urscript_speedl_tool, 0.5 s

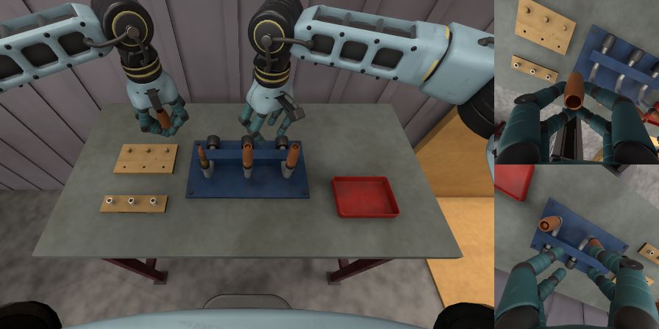R 43 394 348, 1 100 -1, -87 0 -50, 32, tips 19 -24 131, 19 24 131, -19 24 131, -19 -24 131. L -173 387 352, 1 100 0, 92 0 38, 16, tips 19 14 130, 19 -18 131, -19 -5 126, -19 5 126. Base. Head 0 57. Camera 630, 0 84 55, 100 0 0

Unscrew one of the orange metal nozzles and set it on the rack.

speedl(in_tool([-0.103, 0.178, 0.011, 0.00, 0.00, 0.00]), a=5) # right
rq_move(181) # right
set_thumb([0.000, 0.000, 0.000]) # right
set_index([0.000, 0.000, 0.000]) # right
set_middle([0.000, 0.000, 0.000]) # right
set_ring([0.000, 0.000, 0.000]) # right
speedl(in_tool([0.128, -0.111, 0.149, 0.00, 0.00, 0.00]), a=5) # left
rq_move(252) # left
set_thumb([0.000, 0.000, 0.000]) # left
set_index([0.000, 0.000, 0.000]) # left
set_middle([0.000, 0.000, 0.000]) # left
set_ring([0.000, 0.000, 0.000]) # left
set_base([0.000, 0.000, 0.000])
set_head([0.00, 0.00])
